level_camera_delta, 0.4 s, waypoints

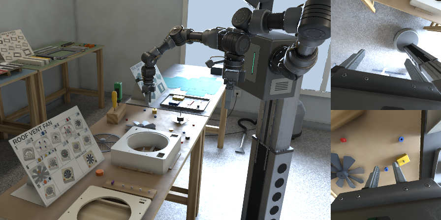R -86 780 2060, 1 100 0, 32 0 95, 36. L 248 422 1157, 0 100 0, 28 0 96, 110. Base. Camera 878, 1 38 93, 100 -3 0

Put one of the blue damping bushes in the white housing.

R472550577499499501500 L500500500 B500500500
